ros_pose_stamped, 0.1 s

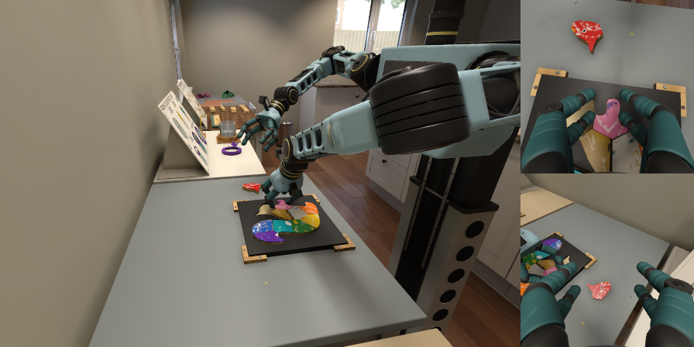R 446 -247 160, 63 53 -57, 64 -77 0, 79, tips 19 -48 131, 19 48 131, -19 48 131, -19 -48 131. L 398 -73 38, 6 -51 -86, -99 -13 1, 31, tips 19 24 131, 19 -24 131, -19 -25 132, -19 24 131. Base. Camera 579 593 422, -17 -90 -41, -98 18 1
right_pose: {position: {x: 0.4459, y: -0.2468, z: 0.1598}, orientation: {x: -0.834, y: -0.303, z: -0.434, w: 0.158}}
right_gripper: {position: 0.0793}
right_thumb: {thumb_x: 0.0186, thumb_y: -0.0479, thumb_z: 0.1310}
right_index: {index_x: 0.0186, index_y: 0.0476, index_z: 0.1310}
right_middle: {middle_x: -0.0186, middle_y: 0.0480, middle_z: 0.1313}
right_ring: {ring_x: -0.0186, ring_y: -0.0477, ring_z: 0.1310}
left_pose: {position: {x: 0.3980, y: -0.0731, z: 0.0383}, orientation: {x: 0.726, y: -0.633, z: 0.200, w: 0.179}}
left_gripper: {position: 0.0313}
left_thumb: {thumb_x: 0.0186, thumb_y: 0.0238, thumb_z: 0.1309}
left_index: {index_x: 0.0186, index_y: -0.0237, index_z: 0.1312}
left_middle: {middle_x: -0.0186, middle_y: -0.0252, middle_z: 0.1317}
left_ring: {ring_x: -0.0186, ring_y: 0.0244, ring_z: 0.1309}
base: {forward: 0.0000, left: 0.0000, turn_left: 0.000}

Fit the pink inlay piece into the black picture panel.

right_pose: {position: {x: 0.4461, y: -0.2469, z: 0.1598}, orientation: {x: -0.834, y: -0.302, z: -0.434, w: 0.158}}
right_gripper: {position: 0.0796}
right_thumb: {thumb_x: 0.0186, thumb_y: -0.0480, thumb_z: 0.1310}
right_index: {index_x: 0.0186, index_y: 0.0479, index_z: 0.1310}
right_middle: {middle_x: -0.0186, middle_y: 0.0482, middle_z: 0.1313}
right_ring: {ring_x: -0.0186, ring_y: -0.0480, ring_z: 0.1310}
left_pose: {position: {x: 0.3998, y: -0.0741, z: 0.0363}, orientation: {x: 0.730, y: -0.629, z: 0.202, w: 0.175}}
left_gripper: {position: 0.0315}
left_thumb: {thumb_x: 0.0186, thumb_y: 0.0240, thumb_z: 0.1310}
left_index: {index_x: 0.0186, index_y: -0.0238, index_z: 0.1314}
left_middle: {middle_x: -0.0186, middle_y: -0.0225, middle_z: 0.1310}
left_ring: {ring_x: -0.0186, ring_y: 0.0231, ring_z: 0.1312}
base: {forward: -0.0002, left: -0.0001, turn_left: 0.000}
